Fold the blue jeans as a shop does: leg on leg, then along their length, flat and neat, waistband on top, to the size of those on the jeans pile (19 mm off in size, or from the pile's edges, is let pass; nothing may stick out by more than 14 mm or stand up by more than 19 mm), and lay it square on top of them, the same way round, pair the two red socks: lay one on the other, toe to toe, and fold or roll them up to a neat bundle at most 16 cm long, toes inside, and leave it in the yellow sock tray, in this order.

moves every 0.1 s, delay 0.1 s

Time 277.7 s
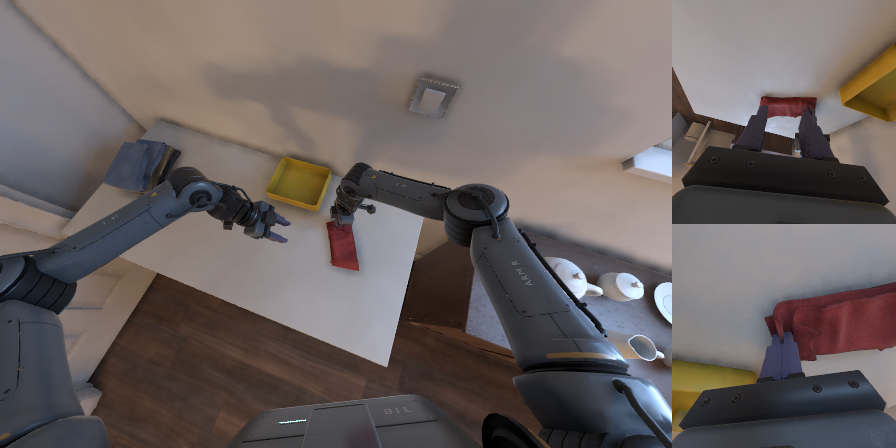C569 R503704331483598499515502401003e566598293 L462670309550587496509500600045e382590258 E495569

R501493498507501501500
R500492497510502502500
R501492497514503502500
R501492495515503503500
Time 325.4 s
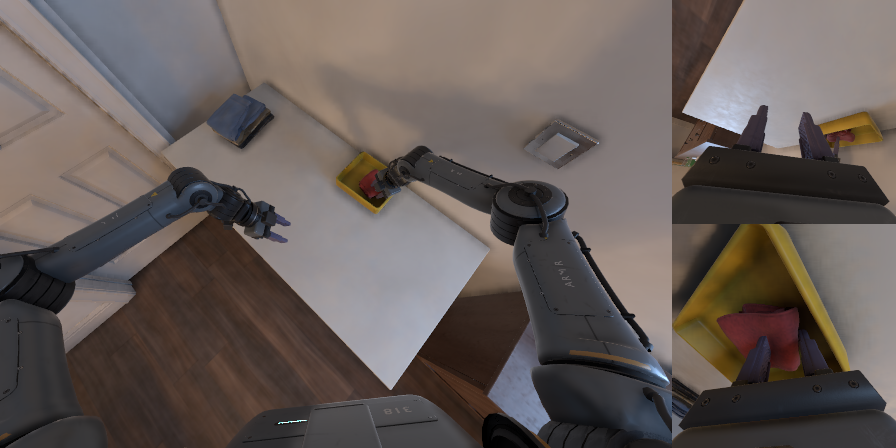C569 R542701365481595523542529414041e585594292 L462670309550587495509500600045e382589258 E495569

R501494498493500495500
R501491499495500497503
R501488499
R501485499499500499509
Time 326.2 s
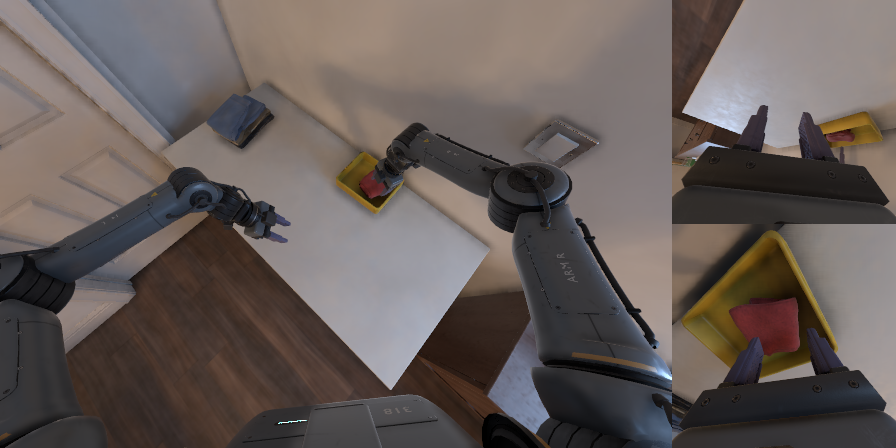C569 R542688364488598514544518412062e580585296 L462670309550587496509500600045e382589258 E495569

R496469491501503502500
R494469487502505503512 L500500500500500500519
R492471484503506504500
R492475481503507504508 L500500500500500500510
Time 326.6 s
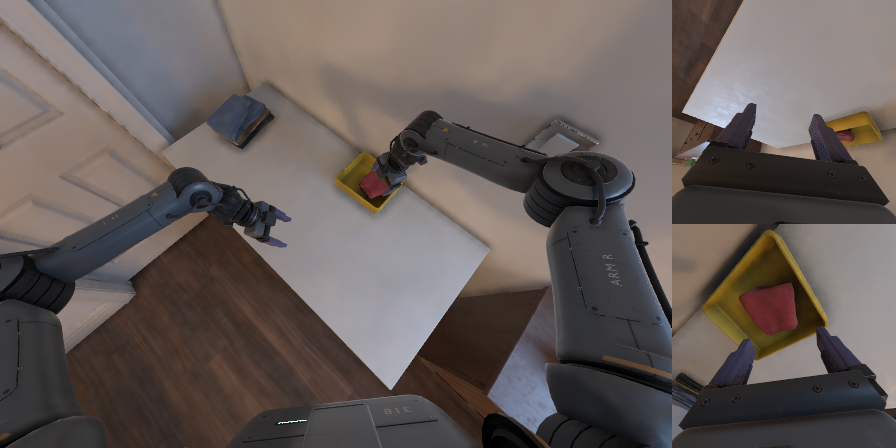C569 R540675359485597517537522410086e591577294 L462670309550587496509500600075e381589258 E495569

R491478481503507505500
R491481482502507505500 L500500500500500500509
R493485484502506504500
R494490487502505503500e511493495
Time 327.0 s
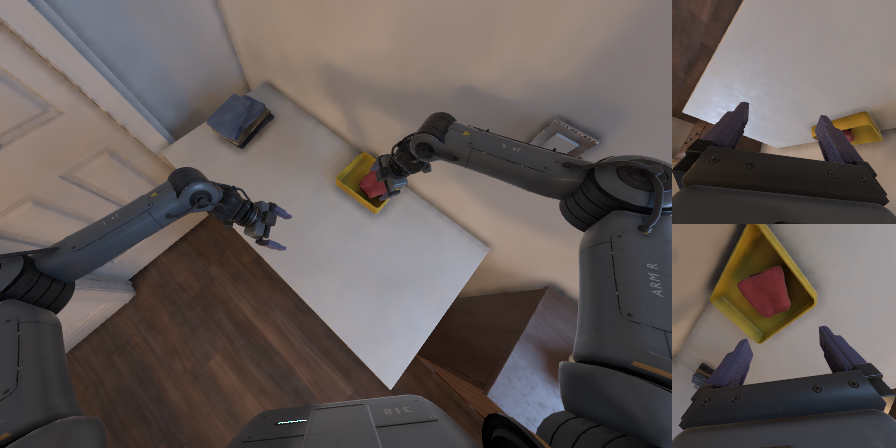C569 R537665351480595523525528407094e602574290 L462670309550587496509500600094e381589258 E495569

R496494491501503502500e505495498
R497496495501502501500
hold
hold
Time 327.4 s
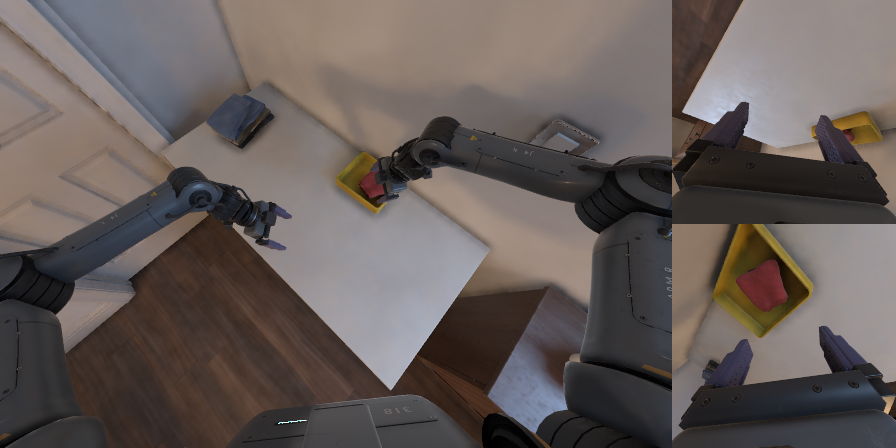C569 R535662347479594527520531407094e606572288 L462669309550587496509500600094e381589258 E495569

hold
hold
hold
hold
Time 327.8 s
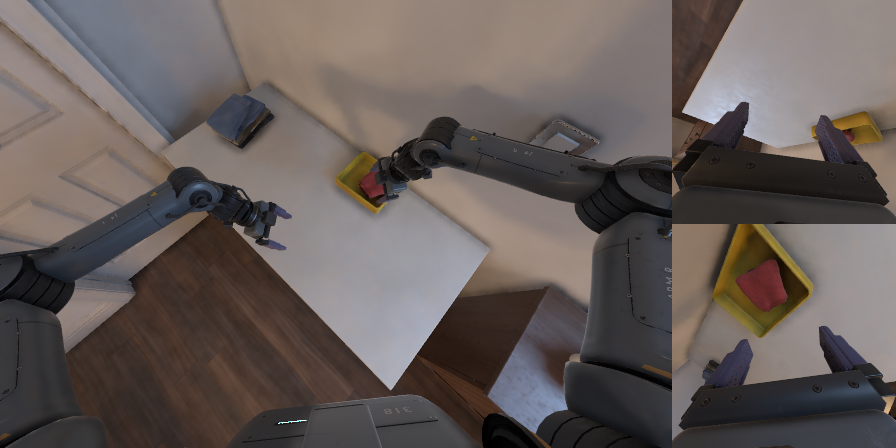C569 R535662347479594527520531407094e606572288 L462670309550587496509500600094e381589258 E495569

hold
hold
hold
hold
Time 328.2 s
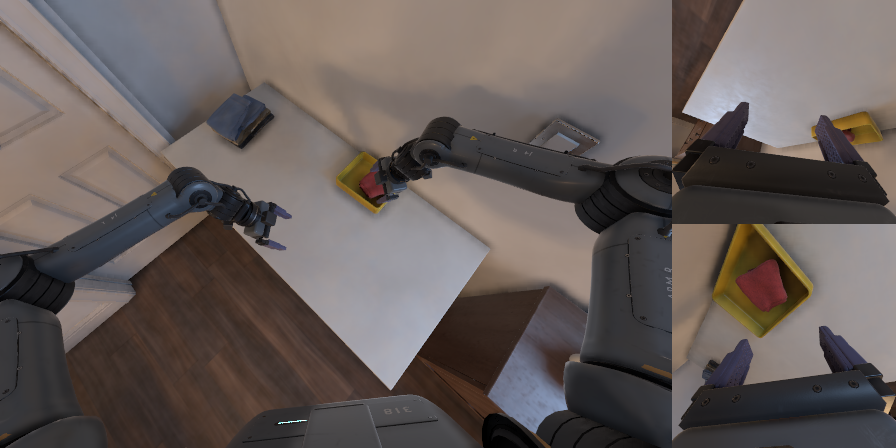C569 R535662347479594527520531407094e606572288 L462670309550587496509500600094e381589258 E495569

done
